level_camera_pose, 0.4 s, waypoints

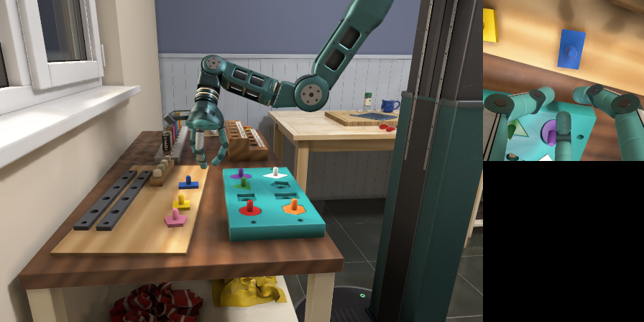R -93 273 843, 0 100 0, 23 0 97, 26, tips 0 -21 153, 18 11 152, -19 11 153. Base. Camera 1154, 0 31 95, 100 -1 0
R477568461500600500523500597026t500500500i500500500m500500500 B500500500

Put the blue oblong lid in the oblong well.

R464573460499600500524501597026m500499500
